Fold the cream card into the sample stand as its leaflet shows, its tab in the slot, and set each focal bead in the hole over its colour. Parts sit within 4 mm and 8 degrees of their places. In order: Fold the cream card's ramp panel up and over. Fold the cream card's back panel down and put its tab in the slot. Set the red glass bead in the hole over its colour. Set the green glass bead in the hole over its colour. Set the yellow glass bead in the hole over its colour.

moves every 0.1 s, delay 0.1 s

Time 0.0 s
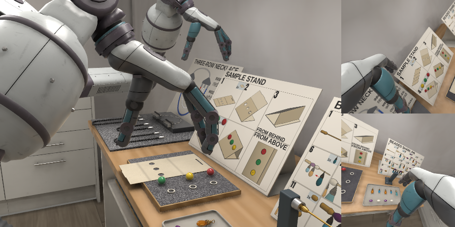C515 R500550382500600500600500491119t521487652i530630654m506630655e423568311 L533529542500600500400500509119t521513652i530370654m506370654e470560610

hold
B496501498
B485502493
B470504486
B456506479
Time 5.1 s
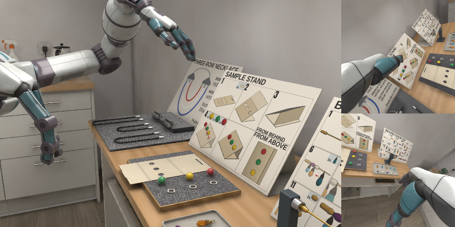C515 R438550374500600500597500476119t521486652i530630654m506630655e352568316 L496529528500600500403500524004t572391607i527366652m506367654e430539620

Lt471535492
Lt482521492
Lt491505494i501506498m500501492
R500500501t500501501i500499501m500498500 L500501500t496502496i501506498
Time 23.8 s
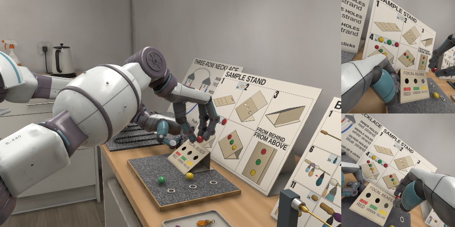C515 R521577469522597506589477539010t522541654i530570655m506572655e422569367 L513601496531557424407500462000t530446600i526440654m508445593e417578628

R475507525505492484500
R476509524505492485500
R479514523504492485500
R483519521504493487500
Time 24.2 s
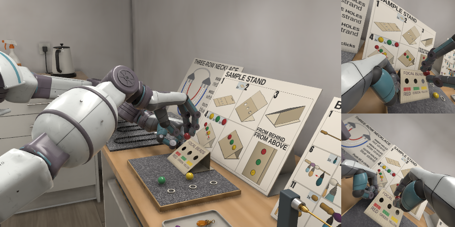C515 R511579479543589515577455546010t522541654i530570655m506572655e417580363 L513601496531557424407500462000t530446600i526440654m508445593e417578628

R491522516503495491500
R499521511501497495500
R503515506
R502508503
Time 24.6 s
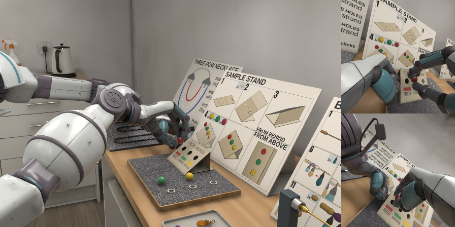C515 R507586486553582522566444549010t522541654i530570655m506572655e413591363 L513601496531557424407500462000t530446600i526440654m508445593e417578628

R501502500501500500500
hold
hold
hold
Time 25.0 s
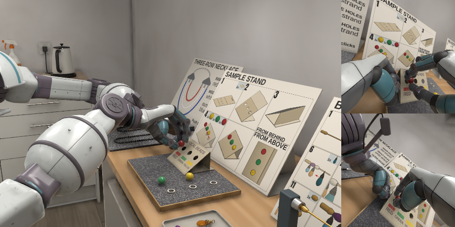C515 R508588487554581522566443549010t522541654i530570655m506572655e412593364 L513601496531557424407500462000t530446600i526440654m508445593e417578628

R502503501
R504506502
R504506502
R502504501
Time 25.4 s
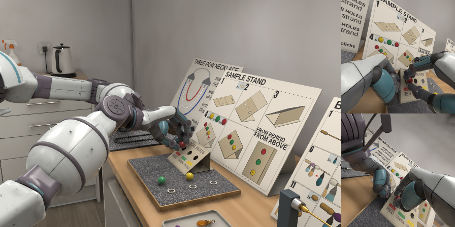C515 R509590487554581522566443549010t522541654i530570655m506572655e412593364 L513601496531557424407500462000t530446600i526440654m508445593e417578628

hold
R500501500
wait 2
Rt500502500i500499500m500499500
Rt500501500i500499500m500499500
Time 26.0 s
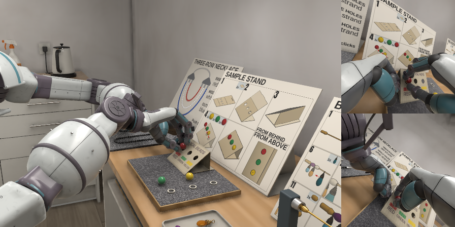C515 R509590487554581522566443549010t522541654i530570655m506572655e412594365 L513601496531557424407500462000t530446600i526440654m508445593e417578628

Rt500499500i500501500m500501500
hold
Rt500499500i500502500m500502500
Rt500498500i500502500m500502500
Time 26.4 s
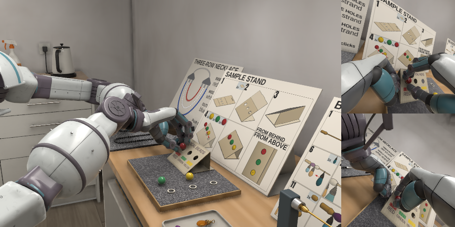C515 R509590487554581522566443549012t522539654i530571655m505573655e412594365 L513601496531557424407500462000t530446600i526440654m508445593e417578628

Rt500495500i500505500m500505500
Rt500493500i500510500m500508500
Rt500491500i500512500m500510500
Ri500510500m500508500
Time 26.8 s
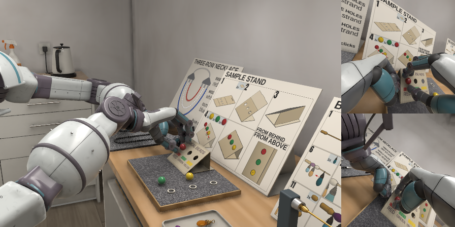C515 R509590487554581522566443549025t521534654i530578655m505580655e412594365 L513601496531557424407500462000t530446600i526440654m508445593e417578628

Rt500497499
hold
hold
Li500501500
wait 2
R500499500
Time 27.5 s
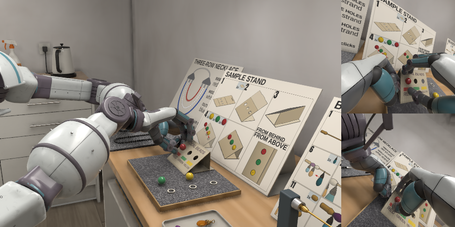C515 R509590487554581522566443549036t521530653i530586655m505586655e412594365 L513601496531557424407500462000t530445600i526441654m508445593e417578628

R498497499
R495492496 Li500501500
R491488492499500502500
R488488483497500505500
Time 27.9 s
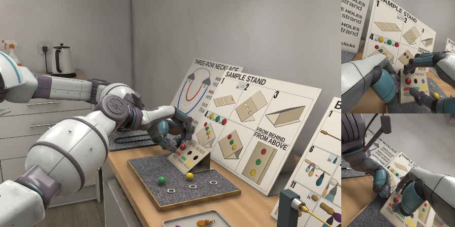C515 R508588486554581522566443549036t521530653i530586655m505586655e412593364 L513601496531557424407500462000t530445600i526441654m508445593e417578628

R487493473496501510500e494477480
R488498465495501514500e492474477
R489503460494501517500 Li499500500
R489505458493501518500
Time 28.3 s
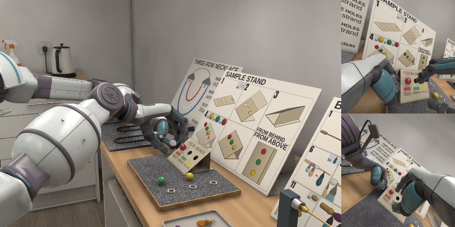C515 R502586475542589517574456552036t521530653i530586655m505586655e410585356 L513601496531557424407500462000t530446600i526441653m508445593e417578628

R489505458492501518500
R490506458492501518500
R490506458493501518500
R491506461494501517500
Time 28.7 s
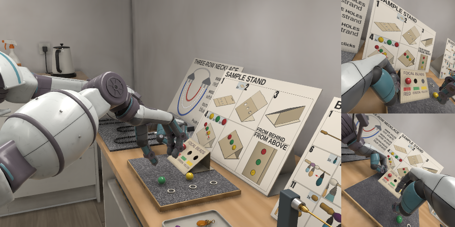C515 R496589458519598507582480554036t521530653i530586655m505586655e406574348 L513601496531557424407500462000t530446600i526440654m508445593e417579628

R492504465494501515500
R494504475495501511500
R497502486497500507500
R499501495
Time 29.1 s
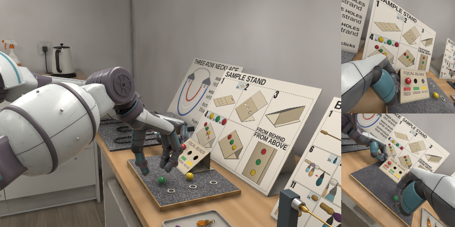C515 R492591445501600500585499553036t521530653i530586655m505586655e403568344 L513601496531557424407500462000t530446600i526440654m508445593e417579628

hold
hold
R505506500t500503500i500495500m500496500
R509511501t500505500i500494500m500494500
R509518502i500494500
